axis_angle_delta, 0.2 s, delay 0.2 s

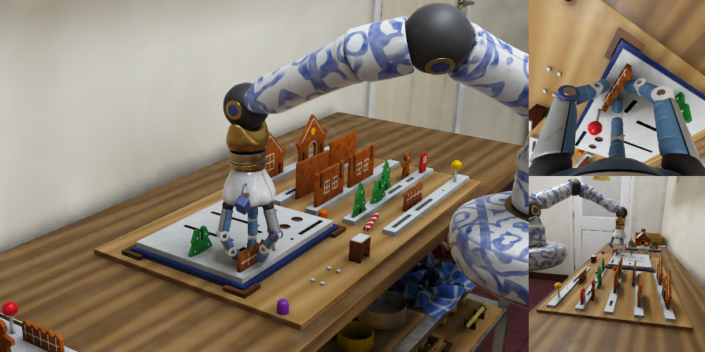R 559 135 836, -5 4 -100, 91 -40 -6, 24, tips 0 -21 146, 17 10 146, -17 10 146. Camera 314 1274 1397, 18 -92 -34, -98 -20 1

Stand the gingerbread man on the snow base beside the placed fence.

position: -0.4 -1.6 4.4; rotation: -0.05 -0.21 0.98 0.5; gripper: 3.6; thumb: 0.0 -0.5 0.0; index: 0.6 0.3 0.0; middle: -0.6 0.3 0.0
